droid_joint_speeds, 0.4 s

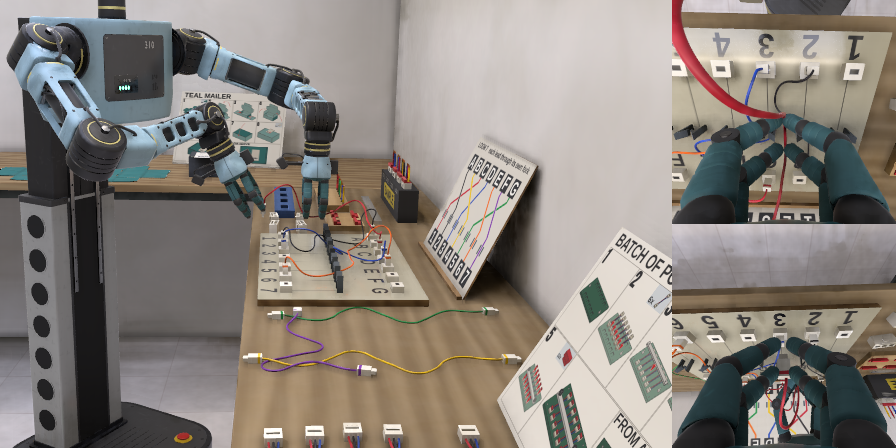R joints 51 19 -82 115 30 -82 -32, 392 64 121, 40 28 -87, -53 85 3, 4, tips 18 -10 132, 19 10 131, -19 13 132, -19 -13 132. L joints 67 37 -81 89 74 -84 -6, 495 158 105, -2 -2 -100, -54 84 -1, 0, tips 19 6 130, 19 -9 130, -19 -8 130, -19 8 129. Torso joints 760. Base. Camera 1343 -1389 509, -44 87 -24, 89 46 3

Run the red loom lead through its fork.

[-0.05, -0.80, -0.13, -0.75, -0.19, 0.06, 0.14, 0.95, 0.000, 0.000, 0.000, 0.000, 0.000, 0.000, 0.000, 0.000, 0.000, 0.000, 0.000, 0.000, -0.05, 0.57, -0.04, 0.29, 0.01, 0.18, -0.26, 1.00, 0.000, 0.000, 0.000, 0.000, 0.000, 0.000, 0.000, 0.000, 0.000, 0.000, 0.000, 0.000, 0.001, 0.000, 0.000, 0.000]
